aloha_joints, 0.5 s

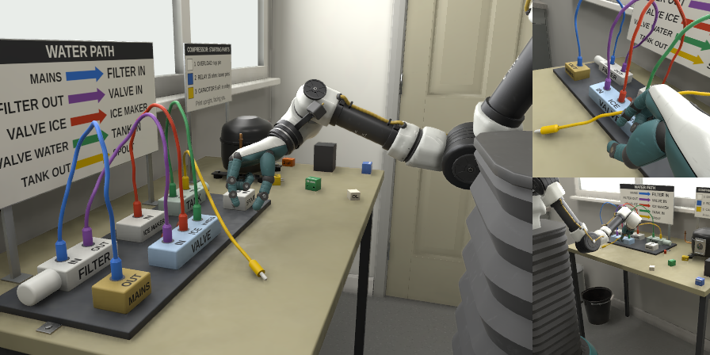R joints 16 20 97 64 -74 -17, 509 -180 83, -3 51 -86, 85 46 24, 12, tips 15 27 125, 15 66 125, 7 43 74, -10 40 66, -21 39 60. Torso joints 419. Base. Camera 250 613 353, 26 -93 -26, -96 -27 0
[0.279, 0.348, 1.697, 1.118, -1.294, -0.299, 0.13, 0.015, 0.027, 0.125, 0.015, 0.066, 0.125, 0.007, 0.043, 0.074, -0.010, 0.040, 0.066, -0.021, 0.039, 0.060, 0.419, 0.000, 0.000, 0.000]

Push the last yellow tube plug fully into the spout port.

[0.301, 0.185, 1.678, 1.136, -1.521, -0.630, 0.13, 0.015, 0.027, 0.125, 0.015, 0.066, 0.125, 0.007, 0.044, 0.073, -0.010, 0.040, 0.066, -0.021, 0.039, 0.060, 0.419, 0.000, 0.000, 0.000]
